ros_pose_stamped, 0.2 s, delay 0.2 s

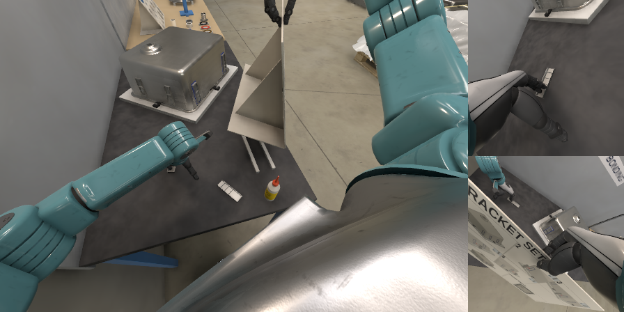R 520 -458 1147, -13 -24 -96, 69 68 -26, 0, tips 16 39 124, 22 51 125, 4 52 125. L 480 -64 807, -16 -7 -98, -90 -40 18, 96, tips 15 10 124, 21 -105 125, 4 -105 125. Base. Head -35 55. Camera 147 -42 1301, 47 -33 -82, -57 -82 0
right_pose: {position: {x: 0.5200, y: -0.4579, z: 1.1466}, orientation: {x: -0.377, y: -0.916, z: 0.136, w: 0.017}}
right_gripper: {position: 0.0000}
right_thumb: {thumb_x: 0.0161, thumb_y: 0.0394, thumb_z: 0.1239}
right_index: {index_x: 0.0218, index_y: 0.0511, index_z: 0.1249}
right_middle: {middle_x: 0.0038, middle_y: 0.0520, middle_z: 0.1248}
left_pose: {position: {x: 0.4798, y: -0.0644, z: 0.8071}, orientation: {x: 0.835, y: -0.543, z: -0.047, w: 0.075}}
left_gripper: {position: 0.0960}
left_thumb: {thumb_x: 0.0149, thumb_y: 0.0102, thumb_z: 0.1235}
left_index: {index_x: 0.0212, index_y: -0.1045, index_z: 0.1246}
left_middle: {middle_x: 0.0039, middle_y: -0.1047, middle_z: 0.1254}
base: {forward: 0.0000, left: 0.0000, turn_left: 0.000}
head: {pan: -0.612, tilt: 0.961}

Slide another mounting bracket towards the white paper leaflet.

right_pose: {position: {x: 0.5197, y: -0.4576, z: 1.1473}, orientation: {x: -0.377, y: -0.916, z: 0.136, w: 0.017}}
right_thumb: {thumb_x: 0.0191, thumb_y: 0.0654, thumb_z: 0.1119}
right_index: {index_x: 0.0198, index_y: 0.0341, index_z: 0.1159}
right_middle: {middle_x: 0.0046, middle_y: 0.0438, middle_z: 0.1204}
left_pose: {position: {x: 0.4424, y: -0.1075, z: 0.8073}, orientation: {x: 0.765, y: -0.638, z: -0.056, w: 0.070}}
left_thumb: {thumb_x: 0.0157, thumb_y: 0.0098, thumb_z: 0.1239}
left_index: {index_x: 0.0212, index_y: -0.1047, index_z: 0.1251}
left_middle: {middle_x: 0.0040, middle_y: -0.1041, middle_z: 0.1255}
base: {forward: 0.0001, left: 0.0002, turn_left: 0.000}
head: {pan: -0.612, tilt: 0.960}
